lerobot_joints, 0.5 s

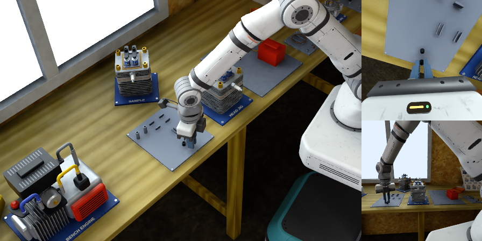R joints -45 34 101 0 45 31, 445 384 27, 0 0 -100, 23 -97 0, 9. Torso joints 464. Base. Camera -150 1203 1247, 41 -53 -74, -83 -56 -6
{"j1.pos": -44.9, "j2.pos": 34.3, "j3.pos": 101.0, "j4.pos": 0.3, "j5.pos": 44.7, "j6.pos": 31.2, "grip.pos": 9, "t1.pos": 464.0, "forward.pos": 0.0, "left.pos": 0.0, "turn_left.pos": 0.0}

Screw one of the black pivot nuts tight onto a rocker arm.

{"j1.pos": -39.8, "j2.pos": 24.6, "j3.pos": 105.1, "j4.pos": 0.2, "j5.pos": 50.5, "j6.pos": -19.5, "grip.pos": 6, "t1.pos": 464.0, "forward.pos": -0.1, "left.pos": 0.0, "turn_left.pos": 0.0}
